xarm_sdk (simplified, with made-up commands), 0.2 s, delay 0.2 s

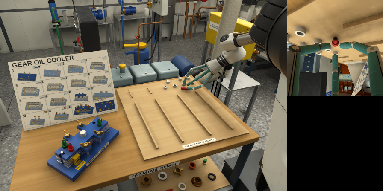R 109 -783 896, 71 -1 -70, 37 86 35, 27, tips 0 -20 199, 17 10 199, -17 10 199. Base. Camera 244 213 1483, 9 -82 -56, -99 -12 1
arm.set_servo_cartesian([109.5, -782.7, 895.8, 153.4, 38.0, 139.7])
arm.set_gripper_position(129)
arm.move_thumb(0.0, -19.8, 199.2)
arm.move_index(17.1, 10.0, 199.4)
arm.move_middle(-16.9, 9.7, 199.4)
base.move(0.0, 0.0, 0.0)

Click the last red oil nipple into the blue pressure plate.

arm.set_servo_cartesian([108.8, -783.1, 884.1, 153.4, 38.0, 139.7])
arm.set_gripper_position(133)
arm.move_thumb(0.0, -20.0, 199.2)
arm.move_index(17.0, 10.1, 199.2)
arm.move_middle(-17.1, 9.6, 199.3)
base.move(0.1, -0.1, 0.0)
